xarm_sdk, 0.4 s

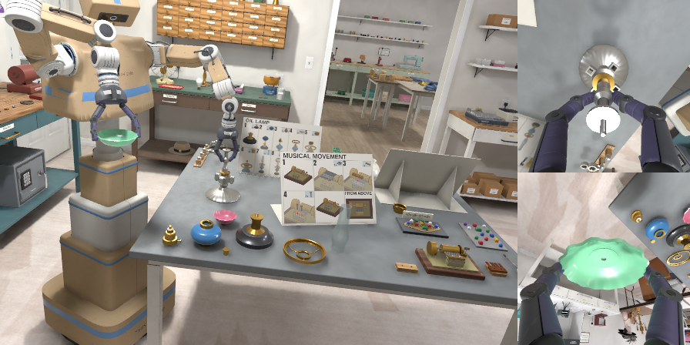R 425 -348 390, 38 -19 -90, 45 90 -1, 113, tips 0 -65 147, 0 65 147. L 485 210 180, 0 0 -100, -62 -78 0, 21, tips 0 18 145, 0 -19 146. Base. Camera 1321 -1200 766, -40 84 -36, 88 46 10
right.set_servo_cartesian([425.4, -347.9, 389.9, -179.7, 25.2, 153.7])
right.set_gripper_position(760)
right.move_thumb(0.0, -64.7, 146.7)
right.move_index(0.0, 64.6, 147.2)
left.set_servo_cartesian([484.7, 210.0, 180.3, -179.9, 0.2, -38.7])
left.set_gripper_position(141)
left.move_thumb(0.0, 18.5, 145.3)
left.move_index(0.0, -19.0, 146.1)
base.move(0.0, 0.0, 0.0)

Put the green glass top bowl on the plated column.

right.set_servo_cartesian([425.2, -348.0, 390.2, -179.7, 25.2, 153.7])
right.set_gripper_position(660)
right.move_thumb(0.0, -53.4, 148.7)
right.move_index(0.0, 48.3, 149.9)
left.set_servo_cartesian([484.0, 210.5, 180.1, -179.9, 0.3, -38.5])
left.set_gripper_position(209)
left.move_thumb(0.0, 24.7, 145.8)
left.move_index(0.0, -24.4, 146.7)
